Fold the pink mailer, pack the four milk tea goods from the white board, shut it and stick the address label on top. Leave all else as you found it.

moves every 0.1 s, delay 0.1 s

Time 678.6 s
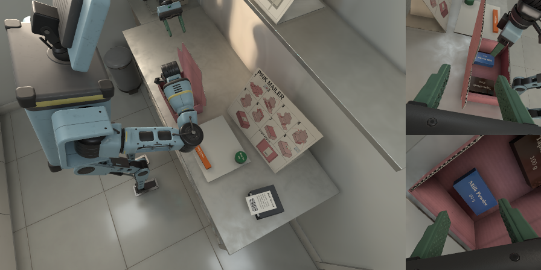C564 R478740411511599503496497600065e492696334 L474694478532559426409497458060e380662518

R516501447500517502500
R519500449500517502500
R521500450500517502500
R522500451500516502500
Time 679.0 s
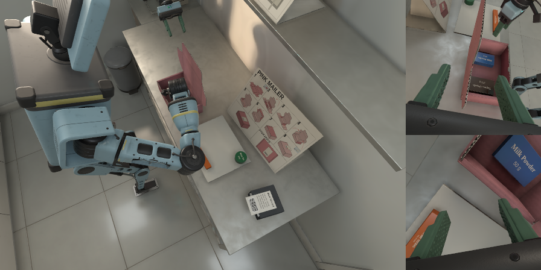C564 R487740388509600502522497598065e492695311 L474694477532559426409497458060e380662518

R522500451500516502500
R523500451500517502500
R528500454500518501500
R533500460500518501500
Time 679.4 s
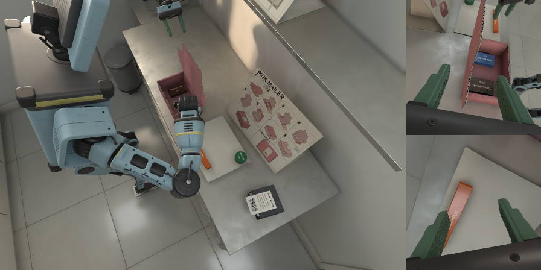C564 R496740369506600501543497590065e488692294 L474694477532559426409497458060e380662518

R540501468500518502500
R546502476500517502500
R550502483500517501500
R552502487500517501500
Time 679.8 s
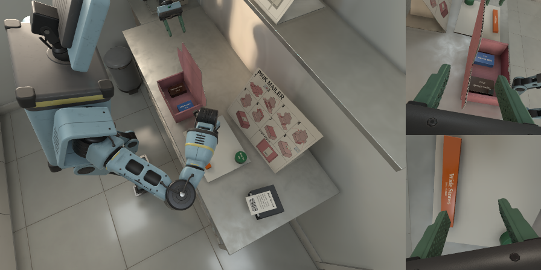C564 R517740356503600499568498573065e485688284 L474694478532559426409497458060e380662518

R552502490501516501500
R552502491501516501500
R553503490500517501500
R553503491500516501500
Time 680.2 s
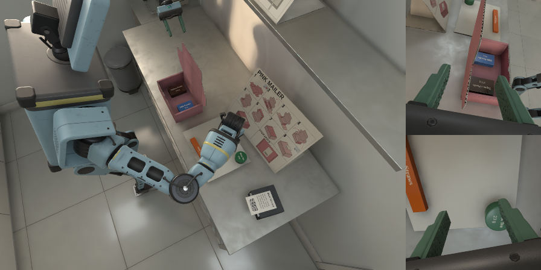C564 R540742351500600500584500554065e489687292 L474694477532559426409497458060e380662518

R541502494500513500500
R518500498
R504499500
hold
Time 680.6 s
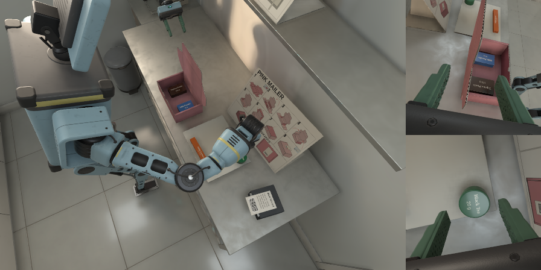C564 R551742349500600500590500543065e492687298 L474694478532559426409497458060e380662518

hold
R503517493500500500512
R504532486
R503536487
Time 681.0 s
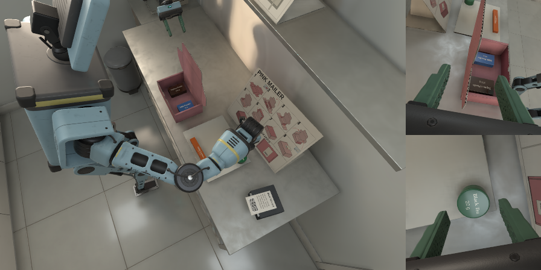C564 R552749346499600500590501543077e491689298 L474694478532559426409497458060e380662518

R503532492
R501530496500500499500
R500526499
R500515500
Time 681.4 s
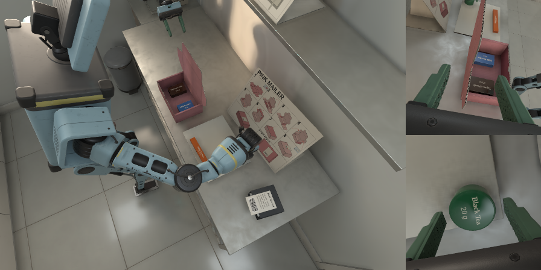C564 R552762344500600500590500543077e490694300 L474694478532559426409497458060e380662518

R500505500
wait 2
R500500500500500500460
R500500500500500500460
R500500500500500500460
hold
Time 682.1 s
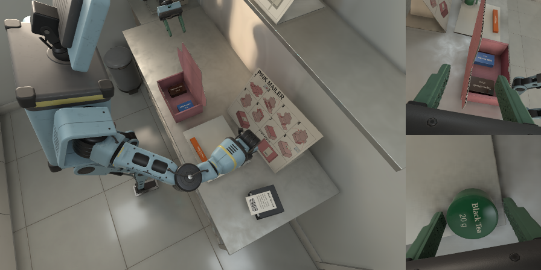C564 R552763344500600500590500544077e490694300 L474694478532559426409497458060e380662518

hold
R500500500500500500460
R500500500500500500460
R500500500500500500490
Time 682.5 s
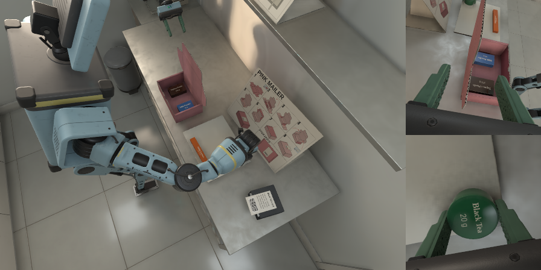C564 R552763344500600500590500544057e490694300 L474694478532559426409497458060e380662518

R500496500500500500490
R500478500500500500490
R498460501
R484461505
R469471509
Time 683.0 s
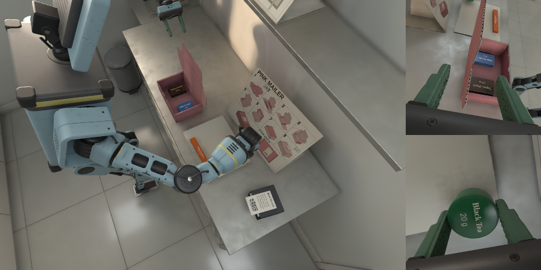C564 R551752344501600500590499543059e490690295 L475694478532559426409497458060e380662518

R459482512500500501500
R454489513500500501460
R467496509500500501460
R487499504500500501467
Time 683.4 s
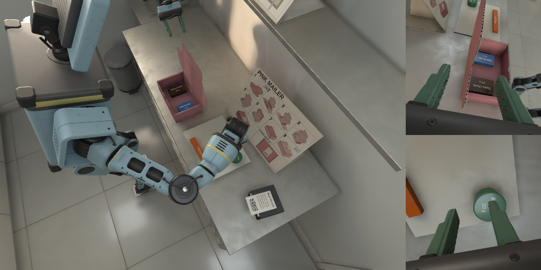C564 R533744349501600500590499544026e486689287 L474694477532559426409497458060e380662518

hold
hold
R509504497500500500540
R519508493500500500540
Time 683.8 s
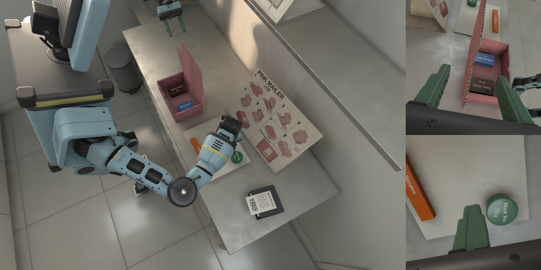C564 R533745350500600500590500544000e486689287 L475694478532559426409497458060e380662518

R523511492500500500540
R523511492500500500540
R522510492500500500540
R520510493500500500533
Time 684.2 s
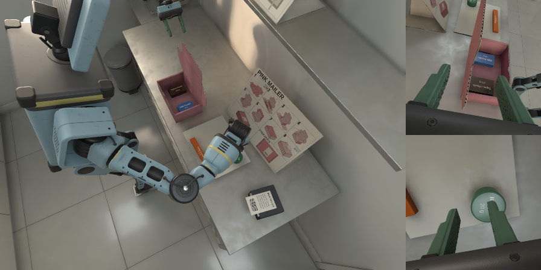C564 R542749346500600500590500543052e488690291 L475694478532559426409497458060e380662518

R513514495
R505517499
R500518500
R499518500
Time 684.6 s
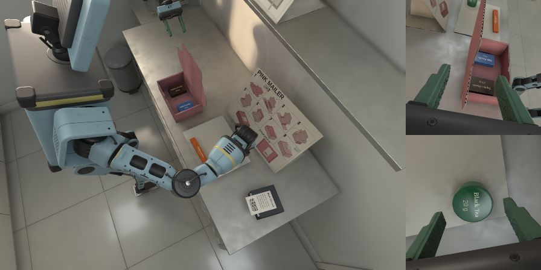C564 R547755345500600500590501544078e489692295 L474694478532559426409497458060e380662518

R500518500
R500517500
R500510499
hold
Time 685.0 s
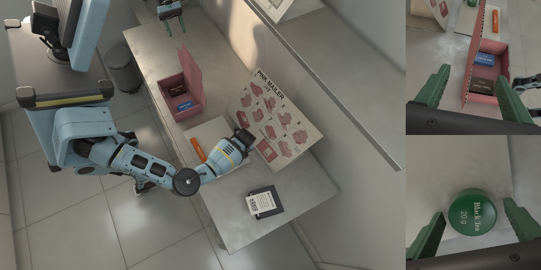C564 R547763345500600500590501544078e488695296 L474694478532559426409497458060e380662518

R500500500
hold
hold
hold
R500500500500500500460
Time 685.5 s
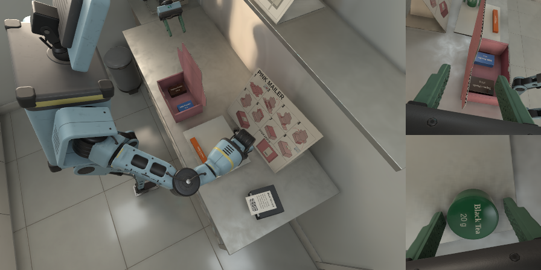C564 R547763345500600500590500544078e488695296 L474694478532559426409497458060e380662518

R500500500500500500460
R500500500500500500460
R500500500500500500460
R500500500500500500490
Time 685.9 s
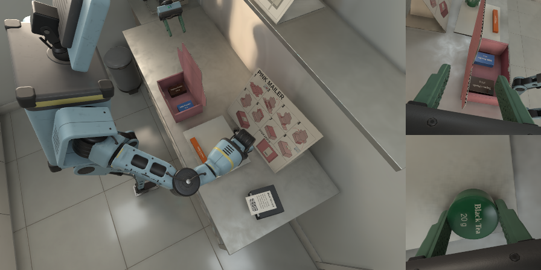C564 R547763345500600500590500544057e488695296 L474694478532559426409497458060e380662518

R500500500500500500490
R500488501500500500490
R499466501
R490456503
R474465507
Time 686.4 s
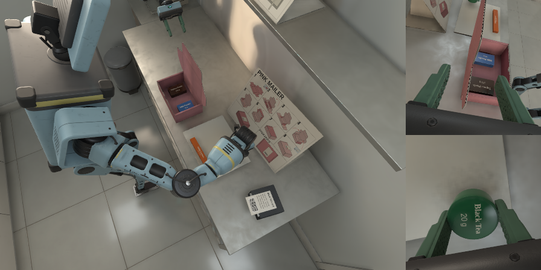C564 R545751345500600500590500543057e488690292 L475694478532559426409497458060e380662518

R461477512
R453486514
R450490515
R450492515
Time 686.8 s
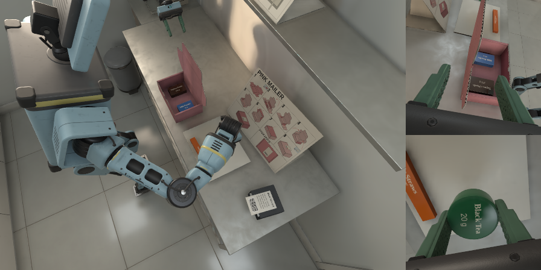C564 R526744351501600500590499543057e485689284 L474694478532559426409497458060e380662518

R450492517
R451493519
R454494524
R458496531
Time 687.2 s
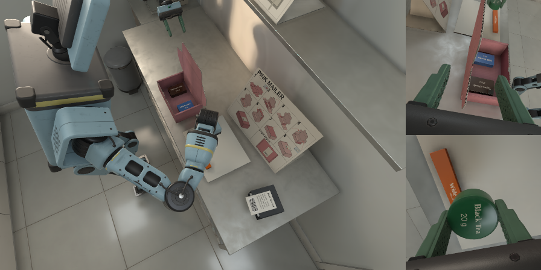C564 R505740359501600500590499543057e484690284 L474694477532559426409497458060e380662518

R464497539
R471498544
R475500546
R477501548
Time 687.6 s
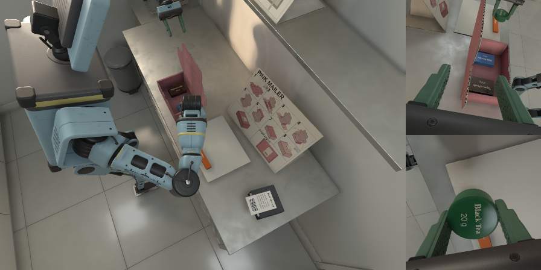C564 R491740378500600500590500543057e489697300 L474694478532559426409497458060e380662518

R478500548e511500549
R479500548e510495549
R480500549e504498550
R480501549e502494550
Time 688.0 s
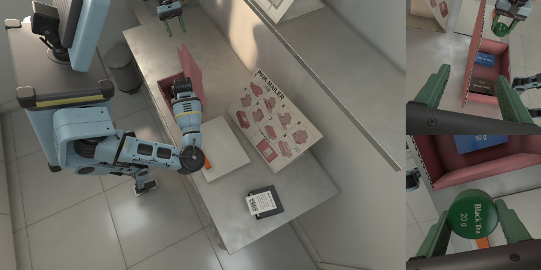C564 R483740396500600500590500543057e492697317 L474694478532559426409497458060e380662518

R481501549e499492550
R481502548
R480501548
R480501549
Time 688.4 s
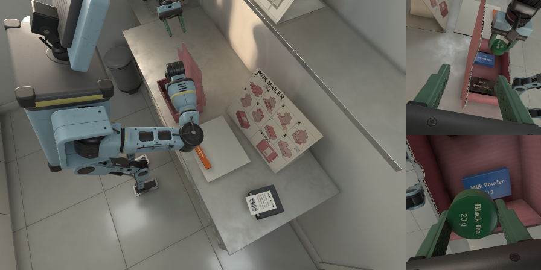C564 R473740420500600500590500543057e490695345 L475694478532559426409497458060e380662518

R485501538
R493500517
hold
R501500499
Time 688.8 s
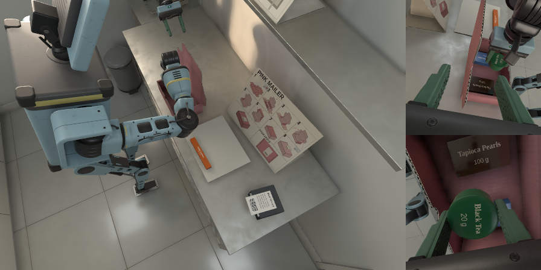C564 R469740430501600500590499543057e486695355 L474694478532559426409497458060e380662518

hold
hold
R500519500
R501538499
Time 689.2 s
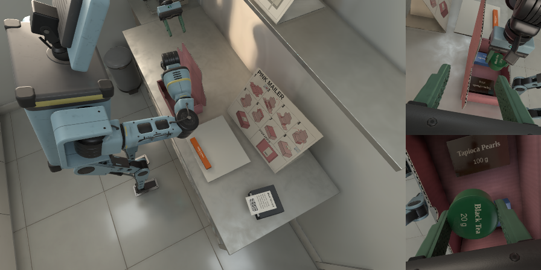C564 R470744430500600500590499543057e486696354 L474694478532559426409497458060e380661518

R501545499
R500541500500500500500
R499532500
R500521499
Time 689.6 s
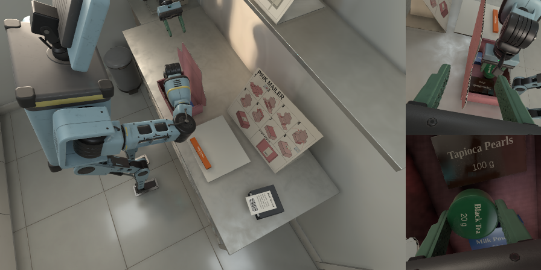C564 R470761430500600500590500544057e482703354 L474694478532559426409497458060e380662518

R500510499
hold
hold
hold
R501500500500500500510
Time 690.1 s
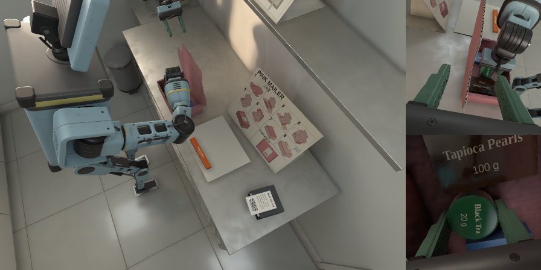C564 R470764430500600500590500543057e482704353 L474694478532559426409497458060e380661518

hold
R500500500
hold
R500488500
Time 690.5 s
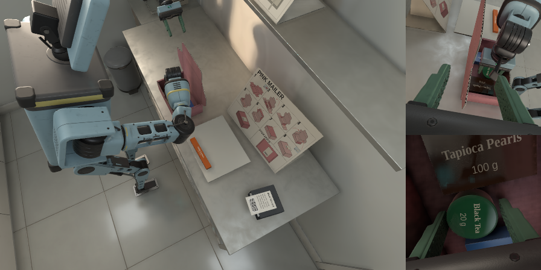C564 R470764430500600500590500543067e482704353 L474694478532559426409497458060e380662518

R500466501
R501452500
R501448499
R505459487
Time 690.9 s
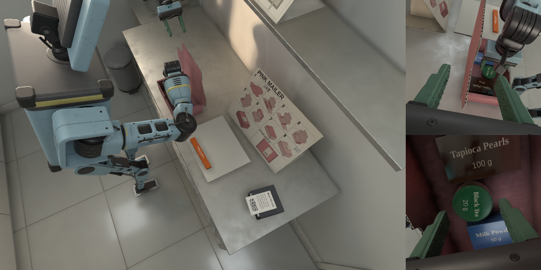C564 R470749430500600500590499543067e486697353 L474694478532559426409497458060e380662518

R511478469
R517494455499499501500e514502457
R519499451
R519500451500499500500
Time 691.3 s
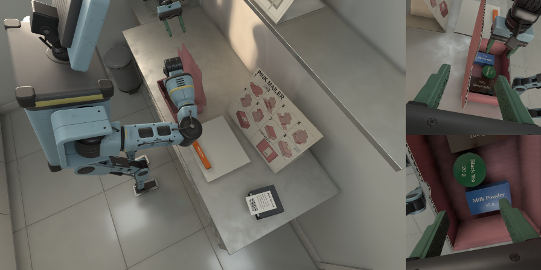C564 R475740416500600500590500544067e492695337 L475694477532559426409497458060e380662518

R519500452
R519501452499499500500
R519502453
R520502453500499500500
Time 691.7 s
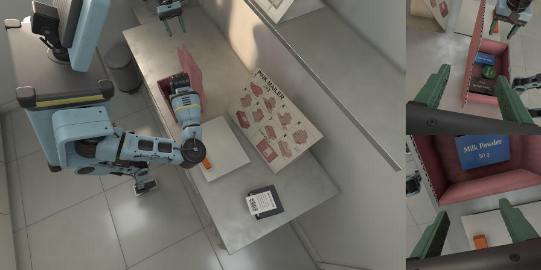C564 R484740394500600500589500545067e493693315 L474694478532559426409497458060e380662518

R520502452
R520501452
R521502452500499500500
R521502452
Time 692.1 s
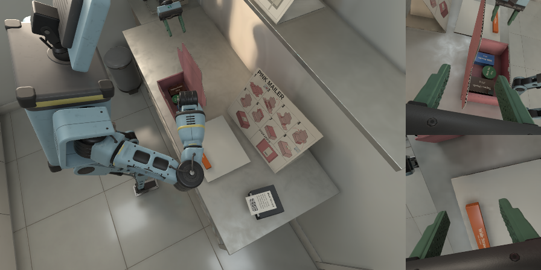C564 R493741373500600501589499546067e489689292 L474694478532559426409497458060e380662518

R520501452
R515501464
R508501483
R502500497499499500500
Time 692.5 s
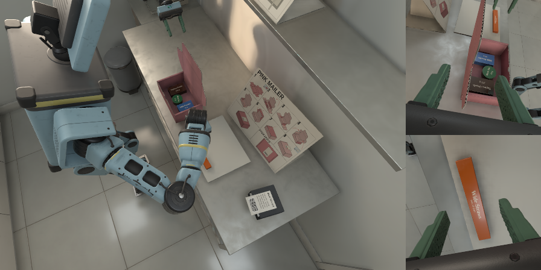C564 R500742356500600501588500547067e484684279 L474694477532559426409497458060e380662518

hold
hold
R503517493500500500480
R505532487500499500500
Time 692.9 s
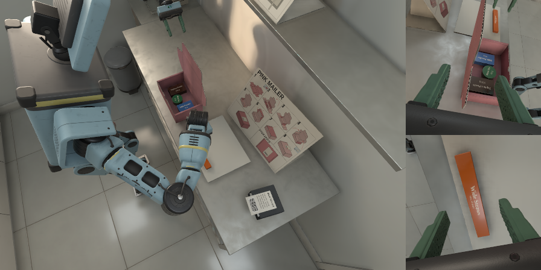C564 R501742356500600500588500548067e483685279 L474694478532559426409497458060e380662518

R504536488
R503532494
R501529497
R500525499
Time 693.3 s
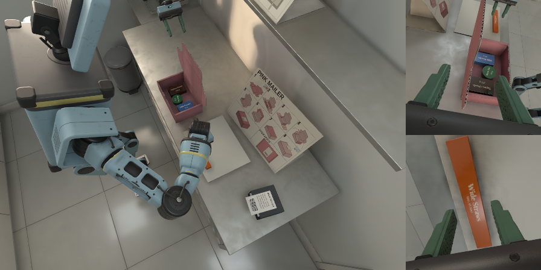C564 R502758351500600500587500549047e481689278 L474694477532559426409497458060e380662518

R500515500
R500505500
hold
hold
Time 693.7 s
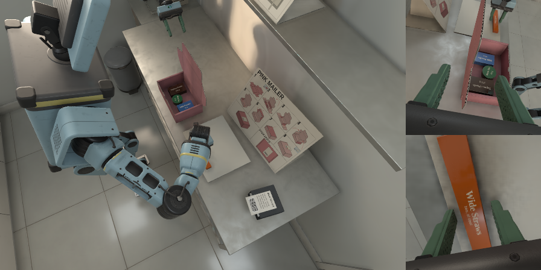C564 R502763351500600500587500549047e480691278 L474694478532559426409497458060e380662518

R500500500500500500460
R500500500500500500460
R500500500500500500460
R500499500500500500472
